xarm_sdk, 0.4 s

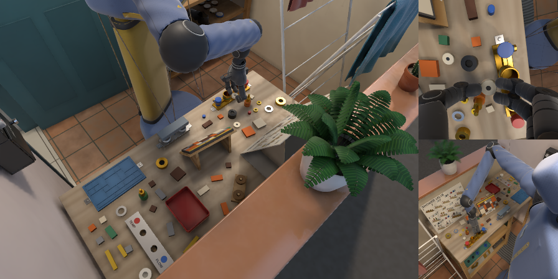R 530 -255 75, 2 -2 -100, -72 70 -2, 22, tips 0 -23 159, 15 22 160, -15 21 160. Base. Camera 721 -1112 1009, -19 51 -84, 93 36 1
arm.set_servo_cartesian([529.9, -255.0, 75.1, -178.7, -0.1, -134.3])
arm.set_gripper_position(123)
arm.move_thumb(0.0, -23.3, 159.1)
arm.move_index(15.2, 21.9, 159.7)
arm.move_middle(-15.2, 20.7, 160.0)
base.move(0.0, 0.0, 0.0)

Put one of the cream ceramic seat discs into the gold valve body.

arm.set_servo_cartesian([485.2, -235.8, 69.9, -177.8, -0.1, -117.0])
arm.set_gripper_position(40)
arm.move_thumb(0.0, -18.4, 157.0)
arm.move_index(15.2, 17.1, 157.7)
arm.move_middle(-15.2, 17.0, 158.6)
